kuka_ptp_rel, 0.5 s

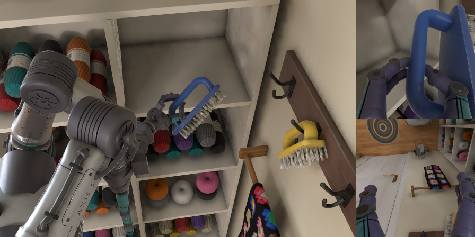R joints 161 15 67 70 -28 -112 -36, 235 -70 292, 6 0 -100, 0 100 0, 83, tips 0 -50 96, 8 49 97, -8 49 97. L joints 162 -8 11 135 61 71 51, 363 251 154, 72 69 -3, 65 -69 -31, 11, tips 0 12 95, 8 -10 97, -8 -11 96. Torso joints 809. Camera 269 -363 798, 10 65 -75, 99 -15 0

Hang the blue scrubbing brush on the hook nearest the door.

R: PTP_REL {A1 0.02, A2 0.07, A3 0.00, A4 0.08, A5 -0.01, A6 0.01, A7 0.00}
L: PTP_REL {A1 -7.51, A2 0.35, A3 9.67, A4 -4.91, A5 -12.16, A6 13.40, A7 8.49}
L: GRIP(0.3)
